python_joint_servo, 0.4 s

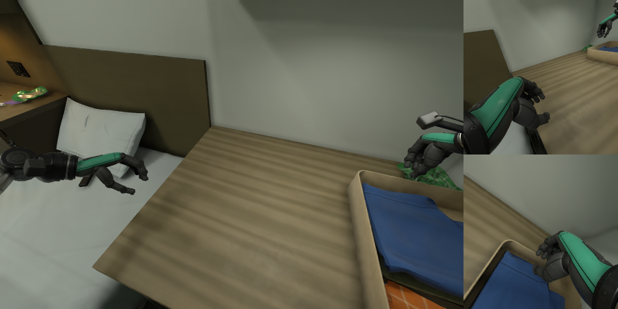R joints 45 95 -39 110 65 -60 49, 491 -476 947, 0 -1 -100, 91 -41 0, 20, tips 15 29 124, 21 64 125, 4 64 125, -12 65 121, -27 67 109. L joints 15 62 -6 100 112 -60 -25, 481 261 899, -10 -57 -82, -82 52 -25, 31, tips 15 -24 124, 21 -70 125, 4 -70 125, -13 -70 122, -27 -72 109. Torso joints 224. Base. Head 0 32. Camera 154 0 1283, 76 0 -65, 0 -100 0
right.servo_j([0.785, 1.653, -0.674, 1.919, 1.143, -1.055, 0.857])
right.gripper.move(0.020)
right.move_thumb(0.015, 0.029, 0.124)
right.move_index(0.021, 0.064, 0.125)
right.move_middle(0.004, 0.064, 0.125)
right.move_ring(-0.012, 0.065, 0.121)
right.move_little(-0.027, 0.067, 0.109)
left.servo_j([0.265, 1.080, -0.109, 1.749, 1.963, -1.041, -0.436])
left.gripper.move(0.031)
left.move_thumb(0.015, -0.024, 0.124)
left.move_index(0.021, -0.070, 0.125)
left.move_middle(0.004, -0.070, 0.125)
left.move_ring(-0.013, -0.070, 0.122)
left.move_little(-0.027, -0.072, 0.109)
torso.move(0.224)
base.move(0.000, 0.000, 0.000)
head.move(0.000, 0.559)

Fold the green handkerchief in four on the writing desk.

right.servo_j([0.769, 1.608, -0.680, 1.731, 1.109, -0.929, 0.755])
right.gripper.move(0.027)
right.move_thumb(0.015, 0.026, 0.124)
right.move_index(0.021, 0.068, 0.125)
right.move_middle(0.004, 0.068, 0.125)
right.move_ring(-0.012, 0.068, 0.121)
right.move_little(-0.027, 0.070, 0.109)
left.servo_j([0.266, 1.079, -0.110, 1.748, 1.963, -1.042, -0.436])
